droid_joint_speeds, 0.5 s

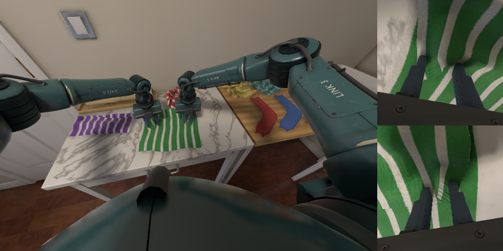R joints 97 18 -120 75 -75 65 -125, 531 -97 855, -1 1 -100, -5 -100 -1, 24. L joints 91 15 -111 70 -81 70 -120, 540 72 855, 0 -1 -100, 11 -99 1, 36. Torso joints 382. Base. Head -11 49. Camera 105 -16 1308, 65 -13 -75, -20 -98 0

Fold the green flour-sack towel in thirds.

[0.00, 0.00, 0.01, -0.01, 0.01, 0.01, -0.01, 0.81, 0.00, 0.00, 0.00, 0.00, 0.00, 0.00, 0.00, 0.67, -0.001, 0.000, 0.000, 0.000, 0.00, 0.00]
